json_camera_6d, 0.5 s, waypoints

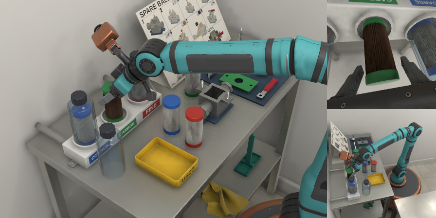R -168 -49 1305, -63 41 66, -34 62 -71, 79. Camera 1815, -2 -75 -66
{"arm": {"position": [-0.168, -0.049, 1.305], "rotation": [0.700, 0.668, 0.252, -0.339, 0.622, -0.706], "gripper": 0.079}}

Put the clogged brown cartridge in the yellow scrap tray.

{"arm": {"position": [-0.171, -0.047, 1.309], "rotation": [0.699, 0.669, 0.253, -0.340, 0.621, -0.706], "gripper": 0.048}}
